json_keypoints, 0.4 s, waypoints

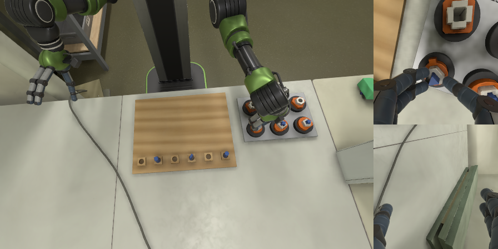R 460 -317 255, 82 -21 -53, 51 -13 85, 126, tips 0 -75 146, 12 74 147, -12 74 147. L 538 356 71, 2 -8 -100, -23 97 -9, 20, tips 0 19 146, 12 -18 147, -12 -18 146. Base. Camera 771 99 742, -36 -3 -93, 7 100 -6
{"right": {"points": [361.0, -291.4, 318.3, 422.7, -306.8, 193.1, 497.1, -326.3, 317.3], "thumb": [0.0, -74.9, 145.6], "index": [11.5, 73.7, 146.7], "middle": [-11.5, 73.7, 146.7]}, "left": {"points": [535.1, 366.4, 190.1, 533.0, 375.6, 68.8, 542.4, 337.0, 72.3], "thumb": [0.0, 19.1, 145.7], "index": [11.5, -17.9, 146.9], "middle": [-11.5, -17.8, 146.3]}, "base": [0.0, 0.0, 0.000]}

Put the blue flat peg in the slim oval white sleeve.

{"right": {"points": [360.9, -291.2, 318.5, 422.6, -306.6, 193.2, 497.0, -326.1, 317.4], "index": [11.5, 73.6, 146.8], "middle": [-11.5, 73.6, 146.8]}, "left": {"points": [549.3, 330.3, 211.7, 547.6, 339.4, 90.5, 555.2, 300.8, 93.9], "thumb": [0.0, 18.9, 145.6], "index": [11.5, -17.8, 146.8], "middle": [-11.5, -17.8, 146.4]}}
